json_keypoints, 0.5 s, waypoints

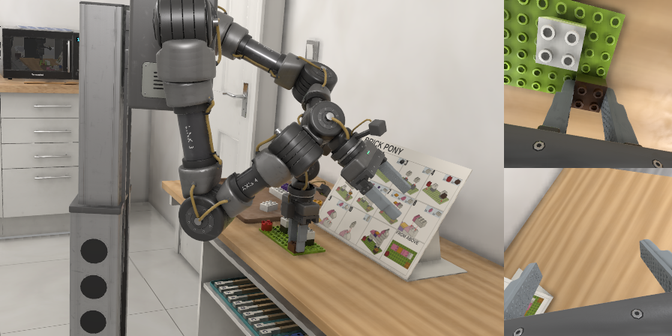R 502 -346 251, 75 -22 -63, -42 -89 -19, 110. L 370 -20 24, 0 0 -100, 38 -93 0, 30. Base. Camera 112 -1443 566, 9 97 -24, 99 -7 7
{"right": {"points": [412.5, -319.4, 326.1, 529.7, -288.7, 263.2, 474.5, -403.8, 238.6]}, "left": {"points": [370.0, -20.0, 144.1, 379.4, -43.3, 24.1, 360.4, 3.3, 24.1]}, "base": [0.0, 0.0, 0.000]}

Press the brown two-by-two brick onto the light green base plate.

{"right": {"points": [412.3, -319.0, 326.7, 529.5, -288.4, 263.9, 474.3, -403.5, 239.2]}, "left": {"points": [370.2, -20.0, 143.0, 381.5, -48.3, 23.0, 358.5, 8.2, 23.0]}}
